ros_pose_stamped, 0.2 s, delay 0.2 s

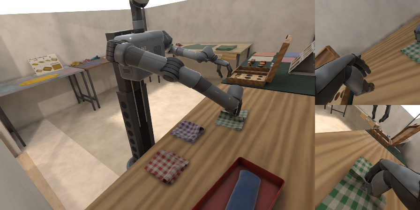R 559 174 826, -1 2 -100, -5 100 2, 2, tips 17 36 123, 24 55 125, 6 55 125, -13 51 122. L 411 472 963, 21 3 -98, -96 -19 -21, 28, tips 17 -25 124, 26 -69 125, 6 -69 125, -15 -69 121. Base. Camera 749 -716 1379, -58 66 -47, 78 61 -11
right_pose: {position: {x: 0.5586, y: 0.1736, z: 0.8255}, orientation: {x: 0.025, y: -1.000, z: -0.008, w: 0.003}}
right_gripper: {position: 0.0022}
right_thumb: {thumb_x: 0.0172, thumb_y: 0.0364, thumb_z: 0.1226}
right_index: {index_x: 0.0242, index_y: 0.0552, index_z: 0.1248}
right_middle: {middle_x: 0.0056, middle_y: 0.0549, middle_z: 0.1245}
right_ring: {ring_x: -0.0129, ring_y: 0.0507, ring_z: 0.1216}
left_pose: {position: {x: 0.4111, y: 0.4723, z: 0.9627}, orientation: {x: -0.767, y: 0.633, z: -0.072, w: 0.077}}
left_gripper: {position: 0.0279}
left_thumb: {thumb_x: 0.0169, thumb_y: -0.0246, thumb_z: 0.1236}
left_index: {index_x: 0.0255, index_y: -0.0689, index_z: 0.1247}
left_middle: {middle_x: 0.0056, middle_y: -0.0691, middle_z: 0.1247}
left_ring: {ring_x: -0.0146, ring_y: -0.0693, ring_z: 0.1211}
base: {forward: 0.0000, left: 0.0000, turn_left: 0.000}

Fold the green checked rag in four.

right_pose: {position: {x: 0.5585, y: 0.1729, z: 0.8561}, orientation: {x: 0.025, y: -1.000, z: -0.008, w: 0.003}}
right_gripper: {position: 0.0000}
right_thumb: {thumb_x: 0.0202, thumb_y: 0.0596, thumb_z: 0.1135}
right_index: {index_x: 0.0232, index_y: 0.0383, index_z: 0.1178}
right_middle: {middle_x: 0.0056, middle_y: 0.0458, middle_z: 0.1208}
right_ring: {ring_x: -0.0129, ring_y: 0.0476, ring_z: 0.1206}
left_pose: {position: {x: 0.4107, y: 0.4721, z: 0.9628}, orientation: {x: -0.767, y: 0.633, z: -0.072, w: 0.077}}
left_gripper: {position: 0.0280}
left_thumb: {thumb_x: 0.0168, thumb_y: -0.0247, thumb_z: 0.1236}
left_index: {index_x: 0.0253, index_y: -0.0688, index_z: 0.1247}
left_middle: {middle_x: 0.0056, middle_y: -0.0690, middle_z: 0.1247}
left_ring: {ring_x: -0.0150, ring_y: -0.0696, ring_z: 0.1213}
